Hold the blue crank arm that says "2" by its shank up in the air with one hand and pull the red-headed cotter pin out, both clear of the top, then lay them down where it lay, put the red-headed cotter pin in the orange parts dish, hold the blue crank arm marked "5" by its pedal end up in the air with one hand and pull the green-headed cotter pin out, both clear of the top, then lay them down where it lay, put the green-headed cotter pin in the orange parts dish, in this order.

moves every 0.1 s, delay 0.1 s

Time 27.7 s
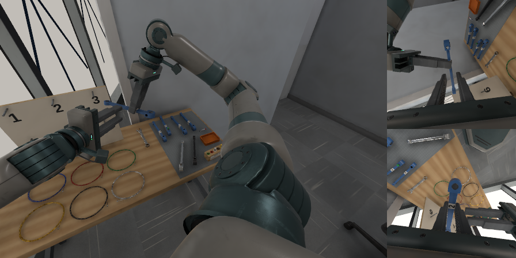C539 R447584377456589489477477405018e545574385 L439580368518523596482596481028e380571232

hold
hold
L500499498
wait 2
L503502514501502500500e509509511
L506504528501503499500e516510521
L508506537
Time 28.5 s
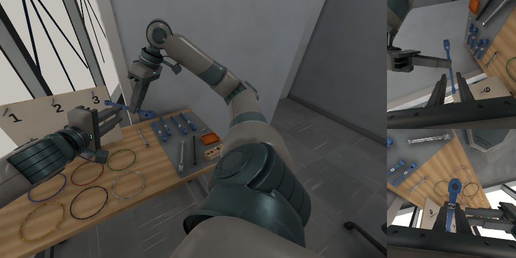C539 R447584377456589489477477405018e545574385 L439580370519522596482597481028e381573235

L508505534501501500500
L505503522
L503501509
hold
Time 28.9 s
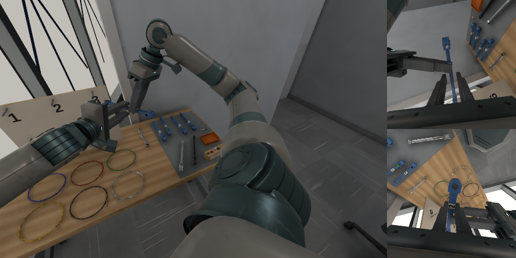C539 R447584377456589489477477405018e545574384 L441582380521522595482597482028e386573240

hold
hold
hold
hold
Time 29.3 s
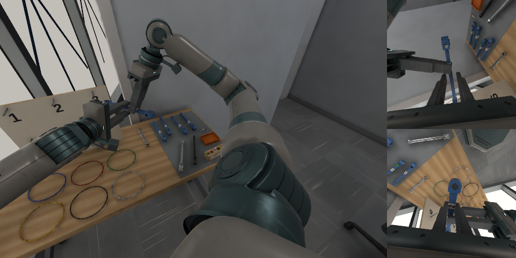C539 R447584377456589489477477405018e545574385 L441582381521521595482597482028e387574241

hold
L501498499
hold
hold
hold
